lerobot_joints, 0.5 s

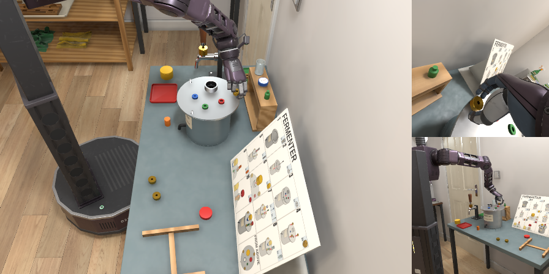R joints 82 48 -130 70 -112 69 -43, 474 -442 945, -1 0 -100, -16 -99 0, 35, tips 12 16 105, 20 63 105, 5 63 105, -8 34 53, -18 33 48. Torso joints 840. Base. Camera -65 -1129 1722, 34 55 -76, 86 -51 1
{"j1.pos": 82.2, "j2.pos": 48.2, "j3.pos": -130.0, "j4.pos": 70.2, "j5.pos": -111.9, "j6.pos": 69.0, "j7.pos": -42.8, "grip.pos": 43, "thumb_x.pos": 12.4, "thumb_y.pos": 15.7, "thumb_z.pos": 104.7, "index_x.pos": 20.2, "index_y.pos": 62.8, "index_z.pos": 105.1, "middle_x.pos": 5.0, "middle_y.pos": 63.0, "middle_z.pos": 105.1, "ring_x.pos": -8.3, "ring_y.pos": 33.8, "ring_z.pos": 53.2, "little_x.pos": -18.4, "little_y.pos": 33.4, "little_z.pos": 48.1, "t1.pos": 840.1, "forward.pos": 0.0, "left.pos": 0.0, "turn_left.pos": 0.0}

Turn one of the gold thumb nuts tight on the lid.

{"j1.pos": 80.6, "j2.pos": 57.5, "j3.pos": -125.3, "j4.pos": 81.9, "j5.pos": -131.7, "j6.pos": 61.3, "j7.pos": -54.8, "grip.pos": 43, "thumb_x.pos": 12.6, "thumb_y.pos": 15.8, "thumb_z.pos": 104.7, "index_x.pos": 20.1, "index_y.pos": 63.2, "index_z.pos": 105.1, "middle_x.pos": 5.0, "middle_y.pos": 62.6, "middle_z.pos": 105.0, "ring_x.pos": -8.3, "ring_y.pos": 33.8, "ring_z.pos": 55.0, "little_x.pos": -18.4, "little_y.pos": 33.4, "little_z.pos": 49.1, "t1.pos": 839.1, "forward.pos": -0.1, "left.pos": 0.0, "turn_left.pos": 0.0}
